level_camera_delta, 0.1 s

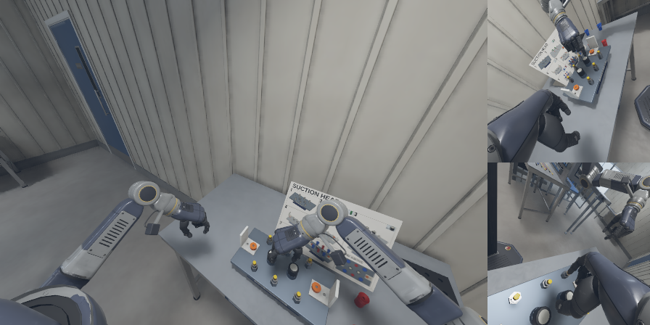R 131 560 281, 0 100 1, -100 0 -7, 37, tips 15 11 124, 15 82 125, 6 43 74, -10 41 63, -21 39 59. L -166 524 355, 0 100 0, -96 0 -27, 22, tips 15 -21 124, 15 -73 125, 6 -43 74, -10 -40 66, -21 -39 60. Base. Camera 765, 0 54 84, 100 0 0

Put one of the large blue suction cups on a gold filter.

R550500480500512500500t500500500i500500500m500500500r500500502l500500500 L500500500500500500499t500500500i500500500m500500500r500500500l500500500 B500500500
